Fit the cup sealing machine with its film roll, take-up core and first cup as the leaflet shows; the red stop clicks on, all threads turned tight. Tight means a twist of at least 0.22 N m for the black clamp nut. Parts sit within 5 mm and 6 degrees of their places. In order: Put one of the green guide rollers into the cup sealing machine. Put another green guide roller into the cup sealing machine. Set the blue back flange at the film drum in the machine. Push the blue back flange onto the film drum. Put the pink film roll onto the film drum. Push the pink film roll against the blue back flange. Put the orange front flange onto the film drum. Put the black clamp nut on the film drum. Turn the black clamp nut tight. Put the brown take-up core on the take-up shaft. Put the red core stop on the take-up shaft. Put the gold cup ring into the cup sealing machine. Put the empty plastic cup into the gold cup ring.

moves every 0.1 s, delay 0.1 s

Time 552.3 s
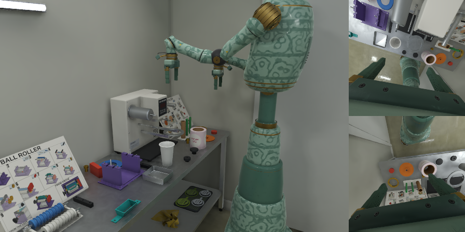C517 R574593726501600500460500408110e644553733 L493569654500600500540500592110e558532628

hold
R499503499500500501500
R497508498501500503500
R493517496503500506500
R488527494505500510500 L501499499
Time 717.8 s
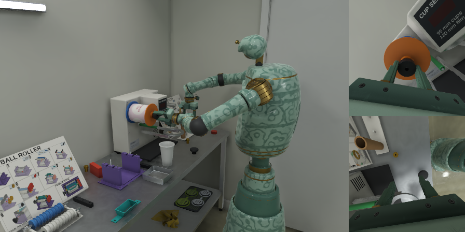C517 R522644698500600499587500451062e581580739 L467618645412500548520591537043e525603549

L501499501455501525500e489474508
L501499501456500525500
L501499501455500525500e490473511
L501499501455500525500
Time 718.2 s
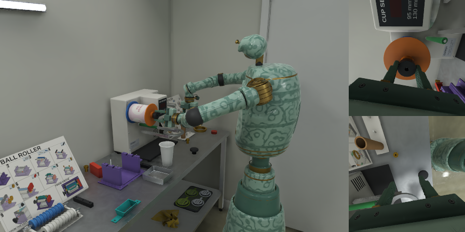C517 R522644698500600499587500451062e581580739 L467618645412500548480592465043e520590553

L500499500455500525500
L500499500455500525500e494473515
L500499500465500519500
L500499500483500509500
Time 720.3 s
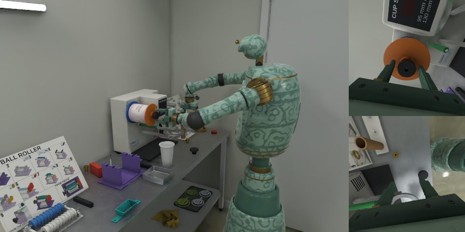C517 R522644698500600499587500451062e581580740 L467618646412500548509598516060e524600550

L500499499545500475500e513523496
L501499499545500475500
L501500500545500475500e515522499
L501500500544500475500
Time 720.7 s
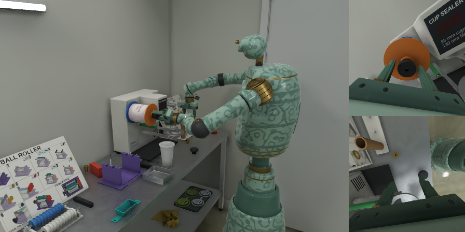C517 R522644698500600499587500451062e581580739 L467618645412500548537566566060e528608549

L501499500544500475500
L501500499545500475500e517523503
L500499499545500476500
L500499500544500476500
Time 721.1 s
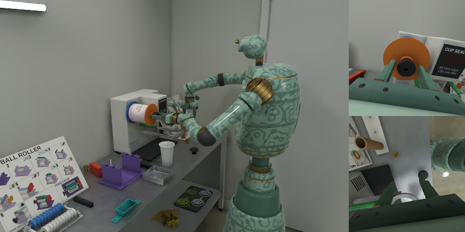C517 R522644698500600499587500451062e581580739 L467618645413500549548487587060e538620550

L501500500545500475500e522522509
L501499500545500475500
L501499500545500475500e523520513
L500500499544500475500
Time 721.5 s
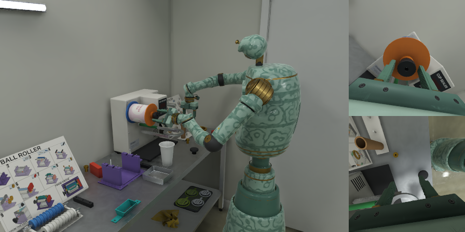C517 R522644698500600499587500451062e581580739 L467618645413500549531422555060e547629555

L500500499534500481500
L501499499517500491500
hold
L500499500500499500500
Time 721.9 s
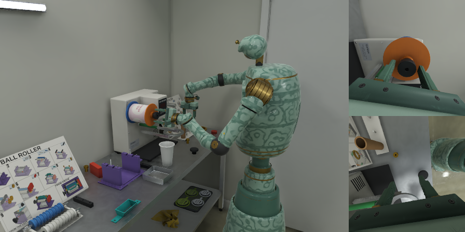C517 R522644698500600499587500451062e581580740 L467618645413500549511403519060e553633559

L500500500500499500481
L501500500500500500500
hold
L501499500500500500496
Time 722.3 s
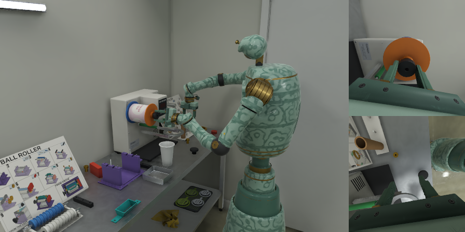C517 R522644698500600499587500451062e581580740 L467618645412500548511402519043e553634559

hold
hold
L501499500490500506500e492494493
L501499500472500516500
L501499500459500523500
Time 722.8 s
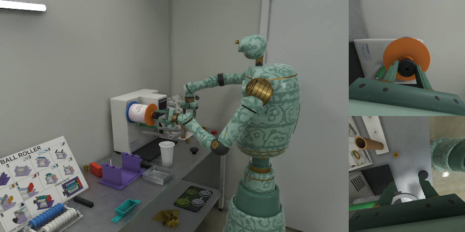C517 R522644698500600499587500451062e581580740 L467618645412500548514404524043e552633558

L501499500455501525500e474479484
L501499501455501525500
L501499501456500525500e476476489
L501499501455500525500
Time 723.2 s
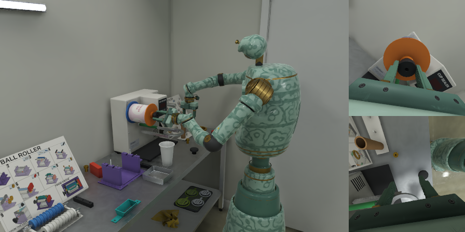C517 R522644698500600499587500451062e581580739 L467618645413500548541446573043e542625552

L501500501455500525500
L501500501455501525500e480476495
L501500501455501526500
L501500501456501525500e482475498
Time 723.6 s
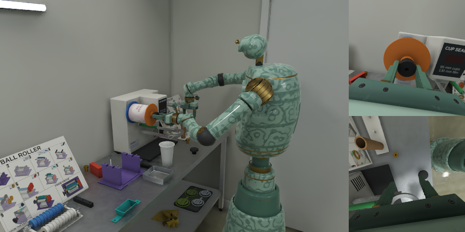C517 R522644698500600499587500451062e581580739 L467618645412500548546528584043e532613549

L501500501455501525500
L501500501455500525500e485474502
L501500501455500525500
L501499501455500525500
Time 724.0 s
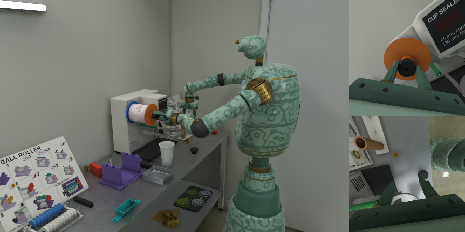C517 R522644698500600499587500451062e581580739 L467618645412500548528581551043e526605549

L501499501455500524500e487474506
L501499501456500524500
L501499501455501525500e489473509
L501499501455501525500
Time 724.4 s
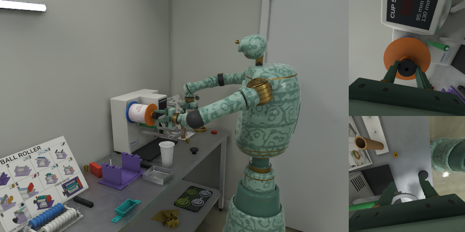C517 R522644698500600499587500451062e581580739 L467618645412500548494599489043e521595551

L501499500455500525500e492473512
L500499500456500525500
L500499500455500525500e494473515
L500499500465500519500
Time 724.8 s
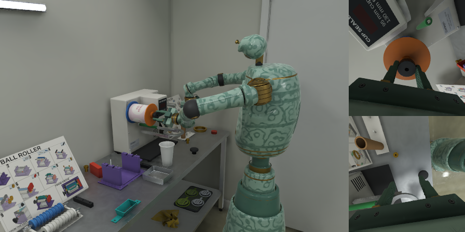C517 R522644698500600499587500451062e581580739 L467618645412500548462563432042e518584556

L500499500483500510500
hold
L500499500500500500500
hold
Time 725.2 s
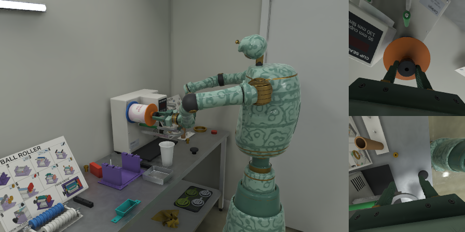C517 R522644698500600499587500451062e581580739 L467618645412500548454531417042e517579559

hold
L500499500500500500517
hold
hold
hold
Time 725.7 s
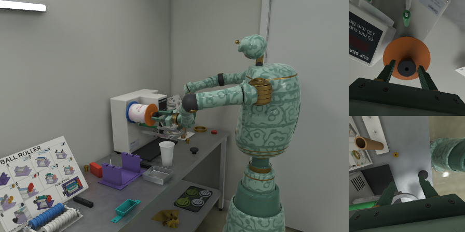C517 R522644698500600499587500451062e581580739 L466618645412500548454531417059e517578559

L501500500510500494500
L501500500528500484500e503516490
L501500500540500477500
L501499499544500475500e506524487
